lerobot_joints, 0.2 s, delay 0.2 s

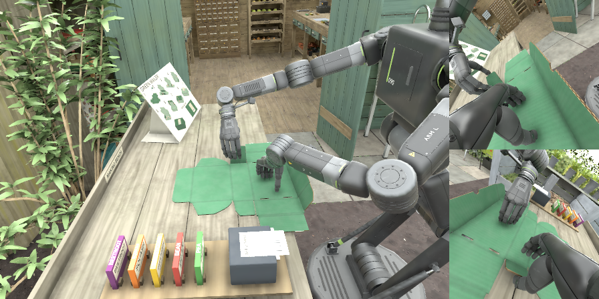R joints 69 9 -61 22 98 -81 -83, 571 -114 911, -14 0 -99, 1 100 0, 50, tips 14 15 124, 21 79 125, 4 80 125, -12 80 122, -28 82 109. L joints 52 30 -70 86 80 -55 -37, 452 44 877, 1 -1 -100, -16 99 -1, 66, tips 15 -7 124, 20 -88 126, 4 -87 125, -12 -88 122, -28 -90 109. Torso joints 392. Base. Camera 589 888 1519, 3 -86 -51, -100 0 -5
{"right_j1.pos": 69.0, "right_j2.pos": 9.0, "right_j3.pos": -61.2, "right_j4.pos": 21.9, "right_j5.pos": 97.6, "right_j6.pos": -81.4, "right_j7.pos": -83.1, "right_grip.pos": 52, "right_thumb_x.pos": 14.3, "right_thumb_y.pos": 14.9, "right_thumb_z.pos": 124.2, "right_index_x.pos": 20.7, "right_index_y.pos": 79.4, "right_index_z.pos": 125.4, "right_middle_x.pos": 3.9, "right_middle_y.pos": 79.7, "right_middle_z.pos": 125.1, "right_ring_x.pos": -12.4, "right_ring_y.pos": 79.9, "right_ring_z.pos": 121.7, "right_little_x.pos": -27.7, "right_little_y.pos": 82.2, "right_little_z.pos": 109.0, "left_j1.pos": 52.0, "left_j2.pos": 30.3, "left_j3.pos": -69.7, "left_j4.pos": 85.8, "left_j5.pos": 79.5, "left_j6.pos": -55.2, "left_j7.pos": -37.5, "left_grip.pos": 69, "left_thumb_x.pos": 15.5, "left_thumb_y.pos": -6.6, "left_thumb_z.pos": 124.3, "left_index_x.pos": 20.3, "left_index_y.pos": -88.3, "left_index_z.pos": 125.9, "left_middle_x.pos": 4.3, "left_middle_y.pos": -86.7, "left_middle_z.pos": 125.2, "left_ring_x.pos": -12.4, "left_ring_y.pos": -87.9, "left_ring_z.pos": 121.6, "left_little_x.pos": -27.9, "left_little_y.pos": -90.1, "left_little_z.pos": 108.7, "t1.pos": 392.5, "forward.pos": 0.0, "left.pos": 0.0, "turn_left.pos": 0.0}

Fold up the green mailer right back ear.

{"right_j1.pos": 68.9, "right_j2.pos": 9.0, "right_j3.pos": -61.1, "right_j4.pos": 21.8, "right_j5.pos": 97.6, "right_j6.pos": -81.5, "right_j7.pos": -83.1, "right_grip.pos": 51, "right_thumb_x.pos": 15.6, "right_thumb_y.pos": 15.9, "right_thumb_z.pos": 125.2, "right_index_x.pos": 20.6, "right_index_y.pos": 78.9, "right_index_z.pos": 125.4, "right_middle_x.pos": 4.0, "right_middle_y.pos": 79.8, "right_middle_z.pos": 125.4, "right_ring_x.pos": -12.5, "right_ring_y.pos": 80.3, "right_ring_z.pos": 121.7, "right_little_x.pos": -27.7, "right_little_y.pos": 82.8, "right_little_z.pos": 109.1, "left_j1.pos": 51.7, "left_j2.pos": 29.6, "left_j3.pos": -70.9, "left_j4.pos": 84.6, "left_j5.pos": 78.0, "left_j6.pos": -55.3, "left_j7.pos": -37.0, "left_grip.pos": 73, "left_thumb_x.pos": 14.5, "left_thumb_y.pos": -6.7, "left_thumb_z.pos": 124.3, "left_index_x.pos": 20.9, "left_index_y.pos": -87.8, "left_index_z.pos": 124.9, "left_middle_x.pos": 3.5, "left_middle_y.pos": -94.1, "left_middle_z.pos": 126.8, "left_ring_x.pos": -12.4, "left_ring_y.pos": -88.0, "left_ring_z.pos": 121.6, "left_little_x.pos": -27.9, "left_little_y.pos": -90.0, "left_little_z.pos": 108.8, "t1.pos": 392.1, "forward.pos": -0.1, "left.pos": 0.0, "turn_left.pos": 0.0}
